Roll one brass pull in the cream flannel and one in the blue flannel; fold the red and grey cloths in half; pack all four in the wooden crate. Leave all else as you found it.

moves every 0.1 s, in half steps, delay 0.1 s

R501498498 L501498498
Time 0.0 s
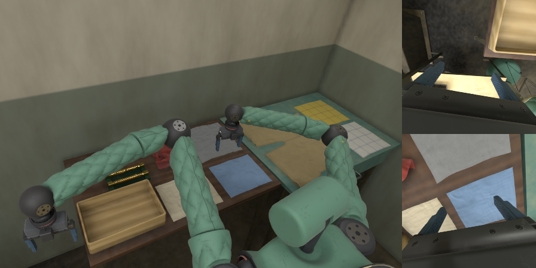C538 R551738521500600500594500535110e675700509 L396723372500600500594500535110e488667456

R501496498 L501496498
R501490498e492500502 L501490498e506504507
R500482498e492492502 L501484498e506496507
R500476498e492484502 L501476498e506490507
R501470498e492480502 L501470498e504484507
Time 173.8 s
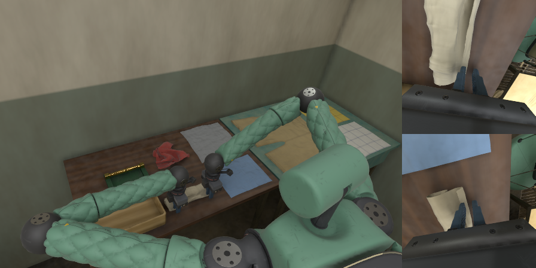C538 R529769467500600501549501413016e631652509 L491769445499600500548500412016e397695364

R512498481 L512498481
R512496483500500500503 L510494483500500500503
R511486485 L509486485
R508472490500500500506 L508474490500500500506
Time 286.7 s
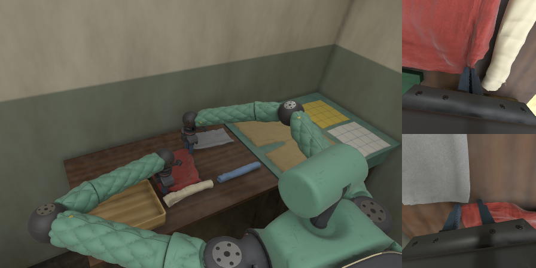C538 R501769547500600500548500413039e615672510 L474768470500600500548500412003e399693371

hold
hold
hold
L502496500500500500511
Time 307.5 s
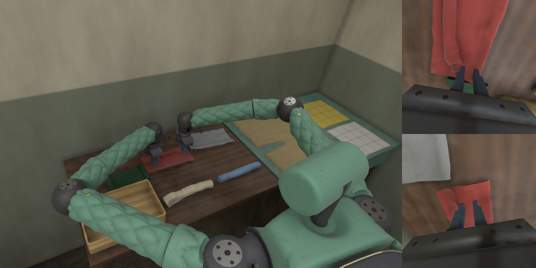C538 R494762536499600501548501412019e613666509 L457762509499600501548501412019e407691393

R499514506 L504514491
R501514504 L503512495
R502512500e481518497 L501512498
R501512498 L502512500
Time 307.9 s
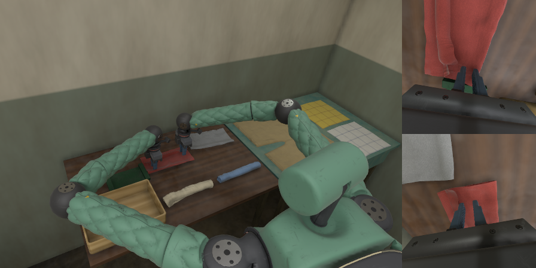C538 R493765537499600501548502412019e611669509 L457766508499600501548502412016e406693392

R502508500 L502510500
R502508500 L502508500
R502504500 L502504500
L503502497
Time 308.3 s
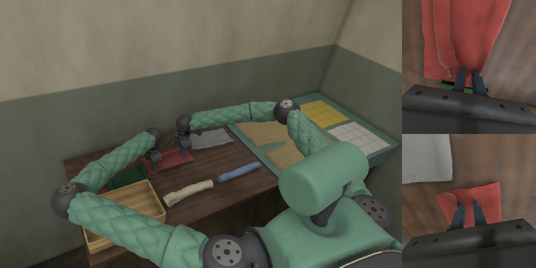C538 R493768537499600501548502412019e610670509 L457768508499600501548501412016e407694392

R503500497 L503502497
hold
hold
R502498500
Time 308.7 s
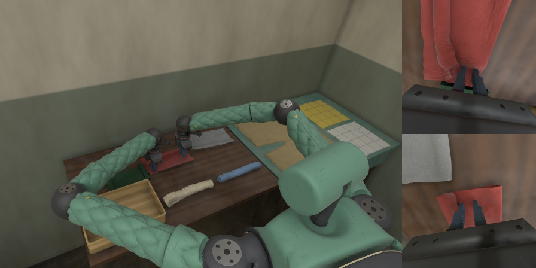C538 R493769537499600501548502412019e610670509 L457769508499600501548502412016e407694392

hold
hold
hold
L502498500507500504500
L502498500515500509494
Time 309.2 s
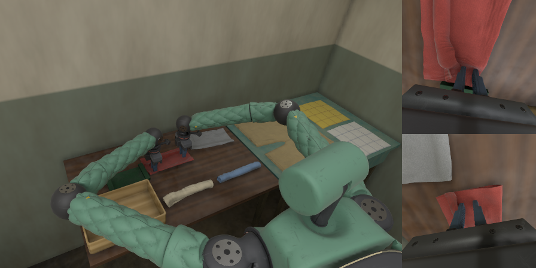C538 R493769537499600501548502412019e610670509 L457769508499600501548502412016e407694392

L503498497514500507500
L505498495
L503500495493498498503
L503502497485498491506
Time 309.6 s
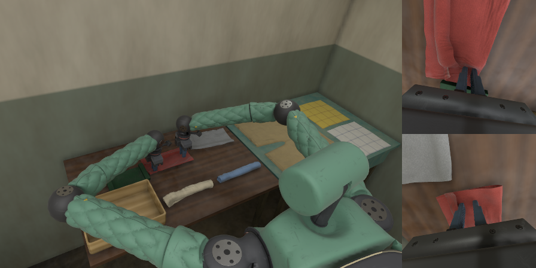C538 R493769537499600501548502412019e610670509 L457769507495600508547510412009e406694390

L502502501486500493500
R502498500502500500504 L500500502493500498504
R500498502 L499500502
R500498502500500500507 L499500502502500500504
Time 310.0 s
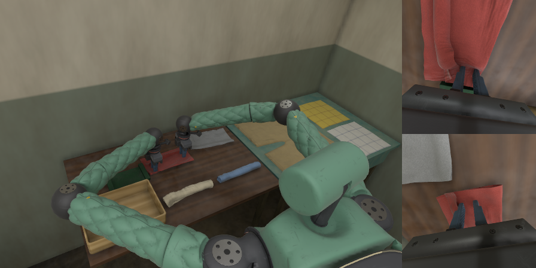C538 R493769537499600502548502412023e610670509 L457769508499600501548501412019e407694393

R500498502
R500498502500500502500 L500500502
R500498502502500501500 L500498502502500501500
R500496502505500503503 L500498502505500503504
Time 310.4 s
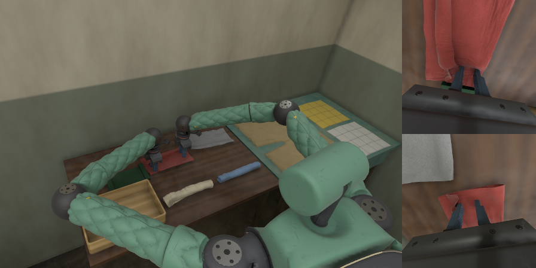C538 R492769538499600502548502412028e610670509 L457769508499600501548502412023e407695393

R500496500512500507500 L502496500515500509500e500500500
R502494500519500510503 L502494500522500513503
R502492500521500511500 L500494500529500518500
R502494501519500512503 L500494502531500517506
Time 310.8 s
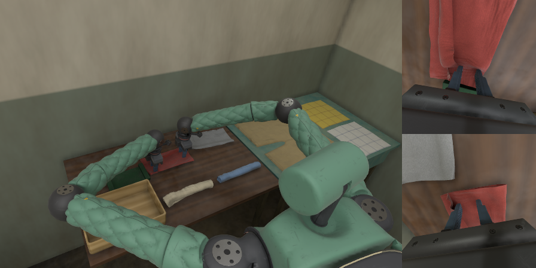C538 R492768538493599513548514413034e612666509 L457768509491598515547517414030e405693389

R500494502517500510500 L500492502529500516500
R500494502515500509503 L500494502524500513507
R501496504 L499494504519500510500
R501498504 L499498504512500507500
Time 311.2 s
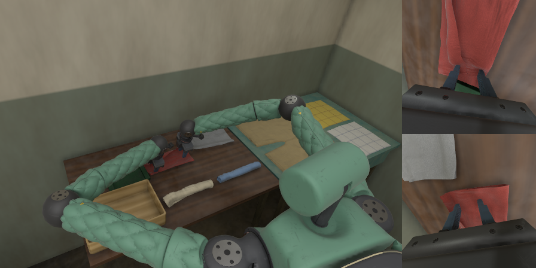C538 R492767539488597522547525415039e615663509 L456766509482593531545536418042e403694384

R500500502502500500500
L500500502
hold
hold
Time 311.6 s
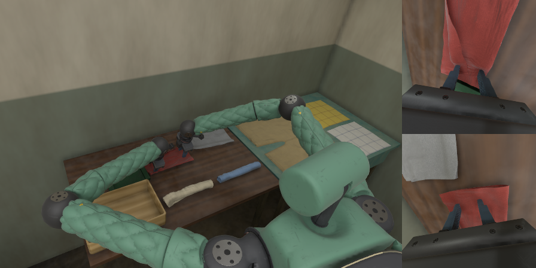C538 R492767539488597523547526415039e614663509 L456766510481592533544538419042e403694384

R500500500496500499503 L501502498500500500492
R500500502491500496507 L505504495498500499482
R499502502488500493500 L506506490493500496500
R500504502485500491504 L506504490488500493492e506500515
R501504504485500491500 L506504490483500490500e510500524
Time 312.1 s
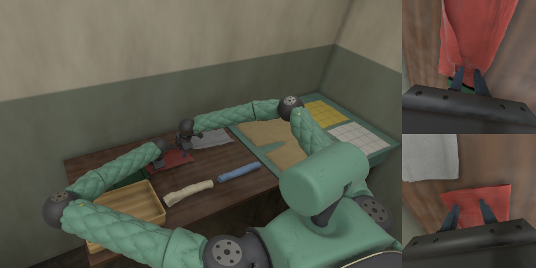C538 R491767540491598517547520414046e613665509 L456767509482594531545535418023e403694384

R501504504486500493504 L506504492479500489497e511500528
R499502502488500495500 L506506492474500486500
R500502502490500494505 L505504495472500486500
R499500504493500496500 L503504495474500486500
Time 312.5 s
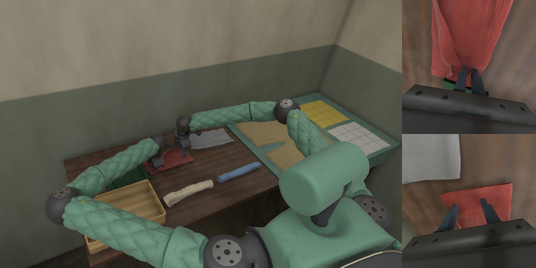C538 R491768541496600507548508413054e610669509 L457768508490598517547520414012e405693388

R499500504493500498505 L503502497476500487504
R499500504 L502502500485500491500
R500498502500500500503 L500500502493500496509
R500498502500500500500 L500500502
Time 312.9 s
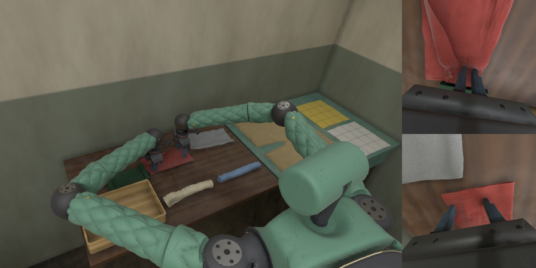C538 R490769542499600502548503412064e608672508 L457769507499600501548502412015e407694392

R500498502 L500500502500500500506
R500498502 L499500504
L497500505500500500507
L498500507
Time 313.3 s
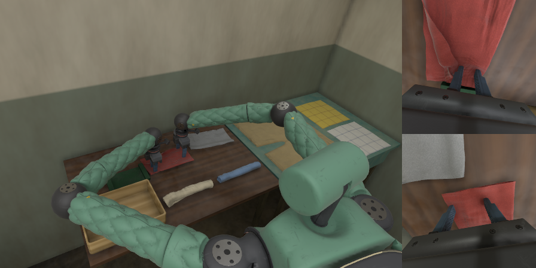C538 R490769542499600502548502412067e607672508 L457769508500600501548501412026e407694393

L499500504500500502507
L499500504
L499500504500500500506
L498500507
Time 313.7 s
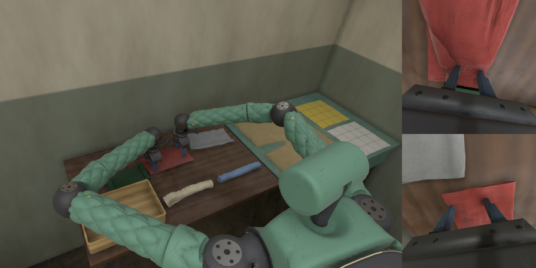C538 R490769542499600502548502412067e607672508 L456769509499600500548501412039e407694394

L498500507500500500507
L497500505
L499500504
L499500502
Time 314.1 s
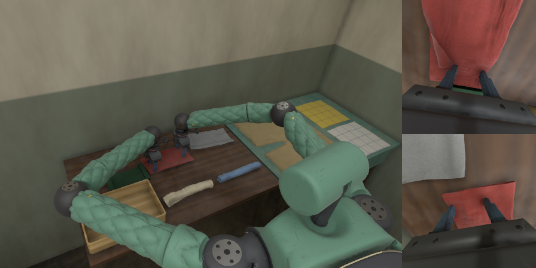C538 R490769543499600502548502412067e607672508 L455769511499600500548501412051e408694395

hold
hold
L500500500500500502506
L499500502500500502512
L497500505
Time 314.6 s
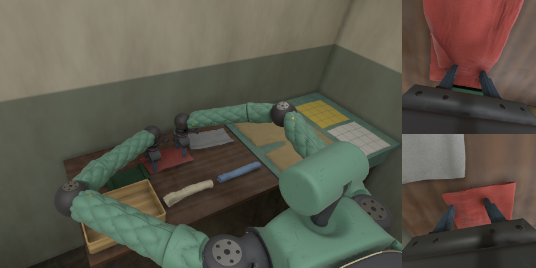C538 R490769543499600502548502412067e607672508 L455769512499600500548501412051e408694395

L498500507500500500507
L498500507
L497500505500500500507
L497500505
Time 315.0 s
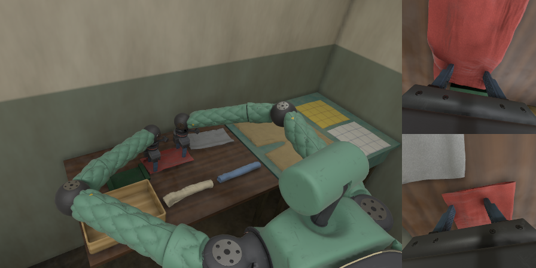C538 R490769543499600502548502412067e607672508 L454769513499600500548501412068e408694396

L499498504502498500506
L499500504e508502517
L499500504500500500506
L498500507
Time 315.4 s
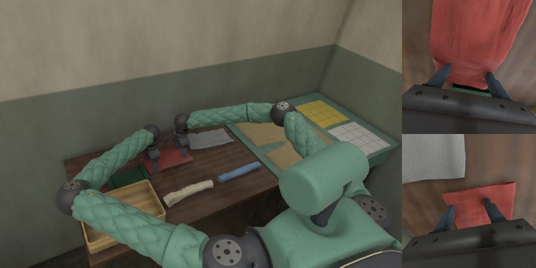C538 R490769542499600502548502412067e607672508 L454769514499600501548501412081e409694396

L498500507500500502506
L497500505
L499498504
hold
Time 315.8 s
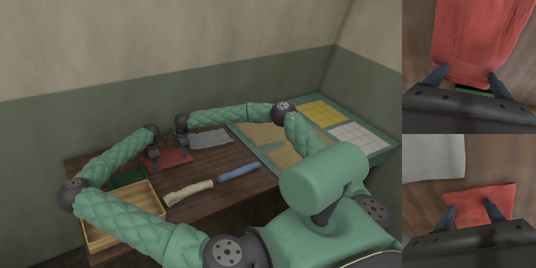C538 R490769543499600502548502412067e607672508 L453769515499600501548501412092e409693398

hold
hold
L498500500500496500505
L496500501500494500509
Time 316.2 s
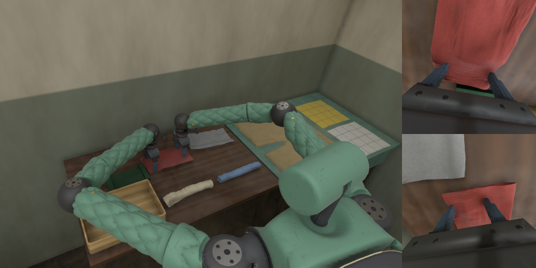C538 R490769543499600502548502412066e607672508 L453769516499600500549501413092e409693398

L494500501500492500500
L494500501500490500506
L494500499500490500500
L494500499500492500504
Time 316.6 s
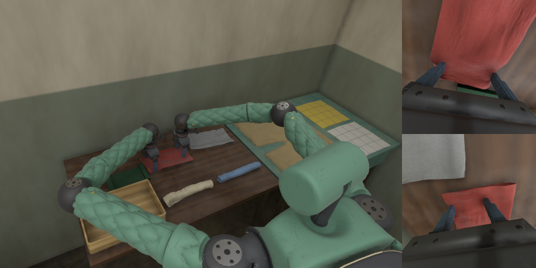C538 R490769543499600502548502412066e607672508 L452769517499600500553501415106e409694398

L494500499500492500500
L494500499500490500500
L496498499
L497498497503496503500
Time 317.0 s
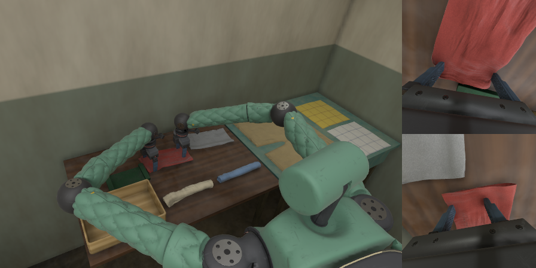C538 R490769543499600502548502412066e607672508 L450769517499600501558501419109e409694398

L500494498508498506500
L501492498510498508500
L501490498513500509500
L503490497513500509500
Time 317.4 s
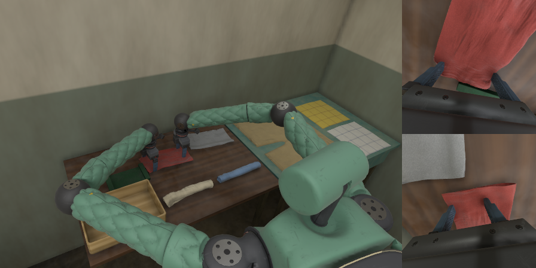C538 R490769543499600502548502412067e607672508 L450768517494600507558509419109e408693396

L501492498510500508500
hold
hold
L502498500
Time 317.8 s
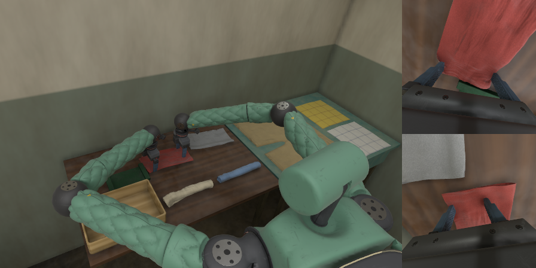C538 R490769543499600502548502412066e607672508 L450767517491599511558514420110e407693394

L502496500500500500497
L503490497500498498500
L503484495498498499493
L503482495498498499500
L503484497498496499484
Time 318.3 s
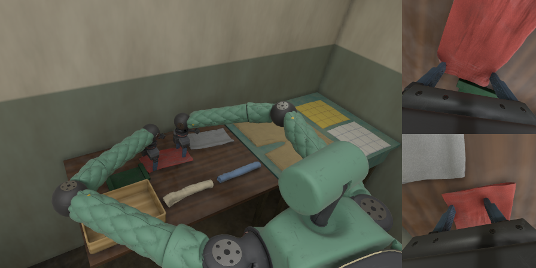C538 R490769543499600502548502412066e607672508 L450766516492599510559512420103e407693394

L502490500498492499500
L501494504498490499484
L498496509498490499500
L497496513498490499484e513500526
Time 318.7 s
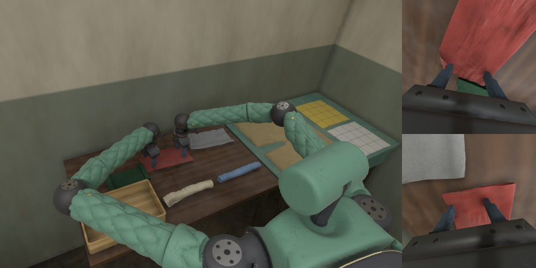C538 R490769543499600502548502412067e607672508 L450764517493599508564510423071e408692395

Re483516496 L496496517498490499500
L497494521500488500483
L497494521500488500500
L496498517500488498484
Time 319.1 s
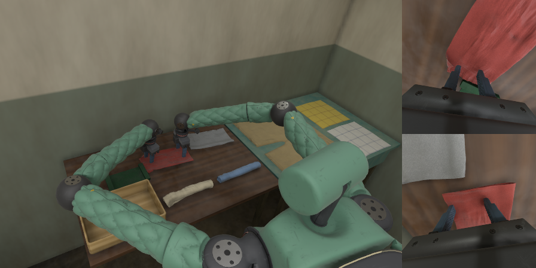C538 R490769543499600502548502412066e607671508 L449764521494600506570509429038e410691399

L497496513498490499500
L498498509498490499500
L501502504498494499500
L502508500497498497500
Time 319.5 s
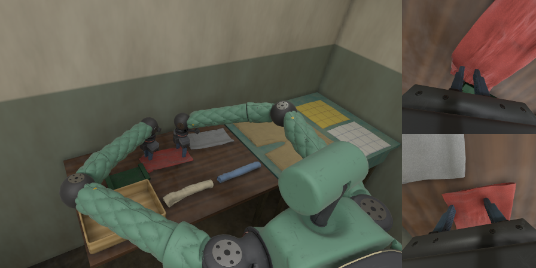C538 R490769543499600502548502412066e607671508 L448764523495600504575507434022e411691401

L502512500497500495500
L502516500497500495500
L501512498
L503508497
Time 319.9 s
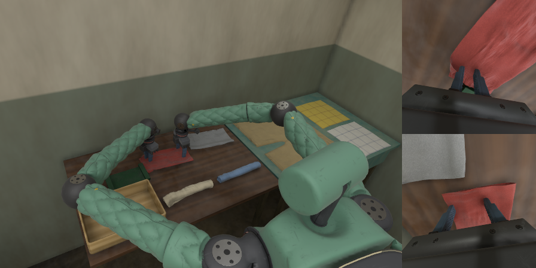C538 R490769543499600502548502412066e607671508 L448768524498600502575503434022e412693402

L501504498
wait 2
L502500500
L502500500500500500504
hold
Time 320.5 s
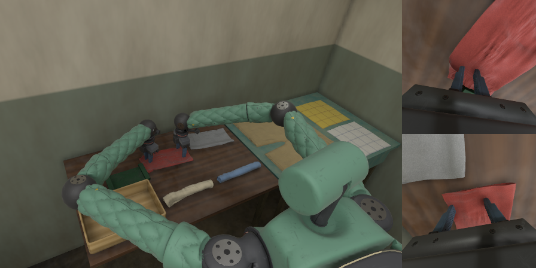C538 R490769543499600502548502412066e607671508 L448769523498600502575502434022e412694402

L500500500500500500508
L498500500
L499500502500500502503
L499498502503500505500
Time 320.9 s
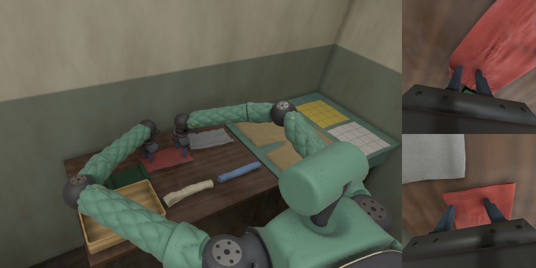C538 R490769543499600502548502412066e607672508 L447769524498600501575502434032e412694403

L500496502506500509504
L498496500509500512500
L498496500512500514504
L498496500512500514500
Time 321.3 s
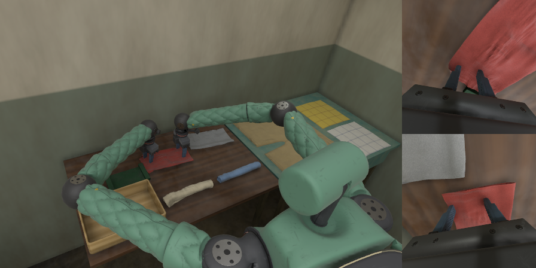C538 R490769543499600502548502412066e607672508 L447768524492600506574510434040e411693401

L499496502509500512505
L497498503506500507500
L497500503500500500505
L497502505497500497500
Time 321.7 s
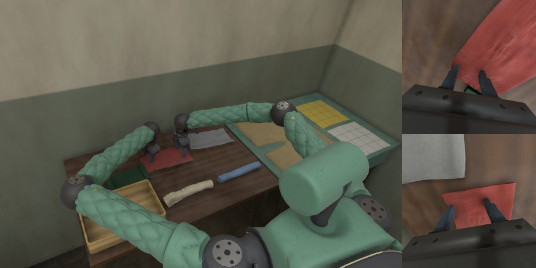C538 R490769543499600502548502412066e607672508 L446768525487599511574517435046e411693401

L499502504494500493504
L497504505491500490500
L497504503491500490505
L497502503492500492500
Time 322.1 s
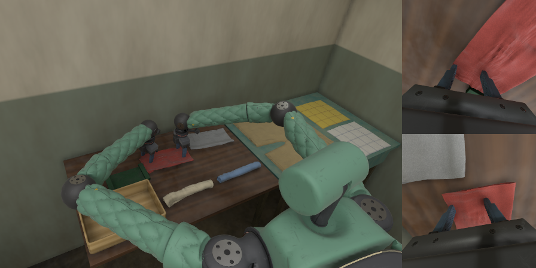C538 R490769543499600502548502412066e607672508 L445768526492600506575510434055e412694402

L499502502494500493505
L499502502495500495500
L499500502497500497500
L499500502500500498497
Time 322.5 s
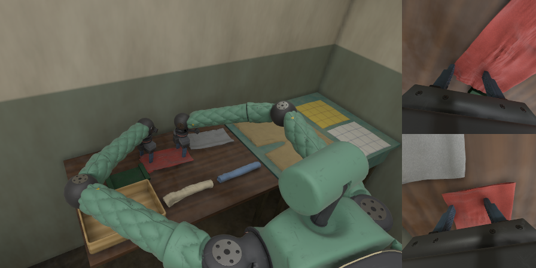C538 R490769543499600502548502412066e607672508 L444769526498600501575502434065e413695404

hold
L502496500504500507500
L502494500510500514500
L502492500514500517500e500494500
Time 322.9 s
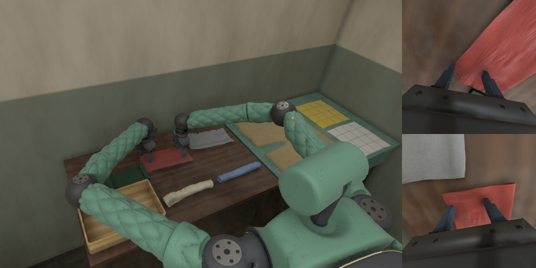C538 R490769543499600502548502412066e607671508 L444769527497600502575503434062e413694404

L502490500517500519500e500494500
L502492500514500515503e500496500
hold
L502498500
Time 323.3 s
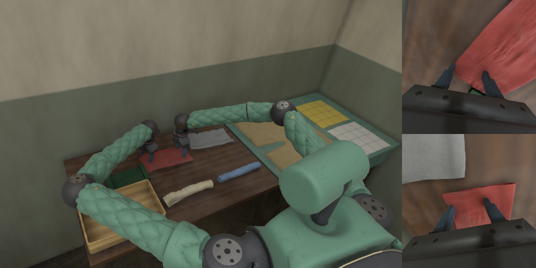C538 R490769543499600502548502412066e607671508 L444767527487599510574516435062e411692402

hold
L504500499500500502497
hold
hold
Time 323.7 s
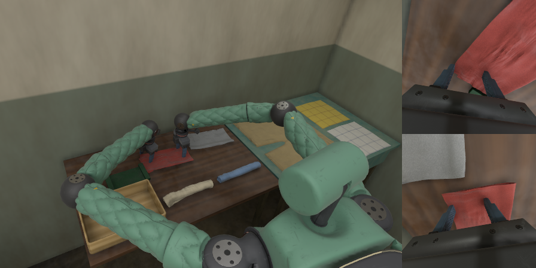C538 R490769543499600502548502412066e607672508 L444767527487598511574517435065e411692402

hold
hold
R502490500 L502492500
R502484500 L502484500
R502476500 L502478500502500500503
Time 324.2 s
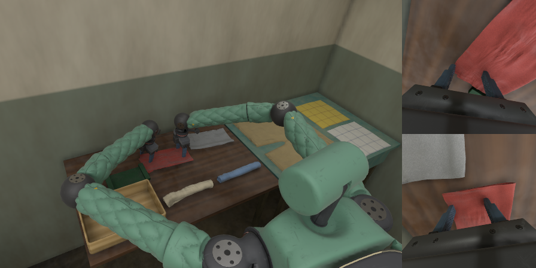C538 R490768543499600502548502412066e607671508 L444767527486598511574518435062e411692402

R503474497500500500496 L503474497500502500497
R506472492 L508472492495506497500
R509472487500500500496 L515472486492510492493
R512470483 L521472476489512488500
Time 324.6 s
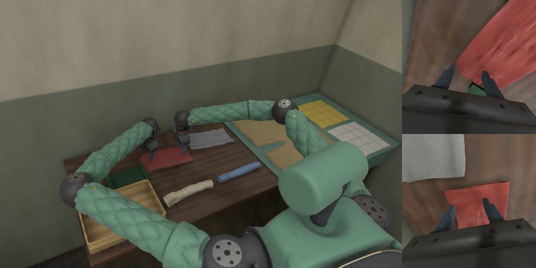C538 R490764542499600502548502412059e608669508 L445762526488599510572515433058e411690401

R513468476498500499497 L525472469489514488497
R514472472 L528474464487514489500
R516478471498500499496 L526480465487514489497
R516482473 L524486465492514492500
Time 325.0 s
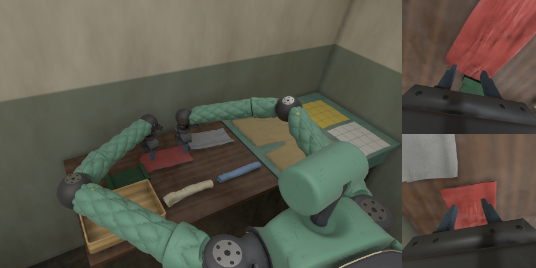C538 R492758537500600501548501412052e611665508 L449758520497600502566503425052e410689399

R514488474500500500496 L523490468497514497496e500502498
R514490472 L523492468500514500500e497500495
R514492472500500500496e500504500 L523492470500514500496e495500497
R516496473 L522496466500514500500
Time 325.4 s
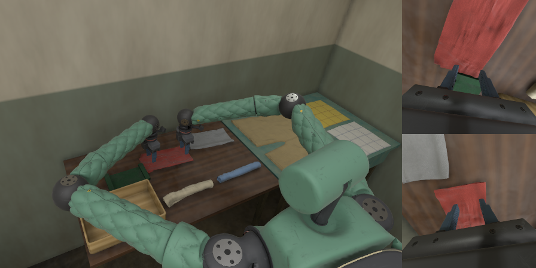C538 R495756532500600501548501412044e614661509 L454756513499600500558500419044e408688396

R514488474500500500497 L521490468500514500496
R517496469 L524498463500514500500
R516496471 L523496468498512500500
R512496483 L515496478498508500500
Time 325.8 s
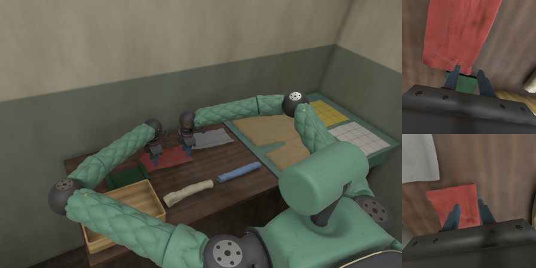C538 R498756526500600501548501412041e617659509 L458756506500600500550500413040e406688392

R506498492
hold
L502496500
R501500498 L502498500500500500508
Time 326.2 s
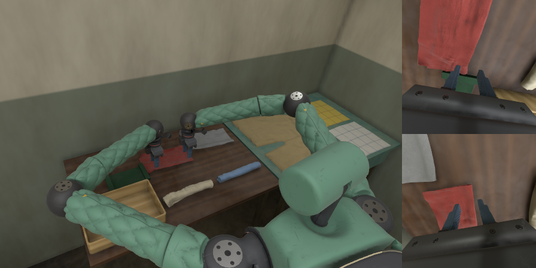C538 R498756525500600501548501412041e618659509 L459756505499600499548500412040e406688391

R501512498 L500510502502500500500
R502526500500500502503 L498526507502500501516
R500534502 L496534509
R500532502502500501505 L498534509502500501507
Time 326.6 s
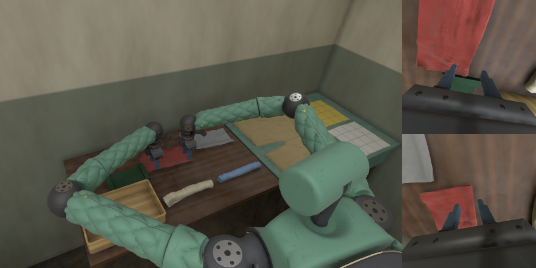C538 R498760525500600501548501412043e618661509 L458760506499600500548501412056e406690391

R502526500 L499528504e508514517
R501522498502500501500 L500522500
R502516500 L502514500
R502514500 L502514500
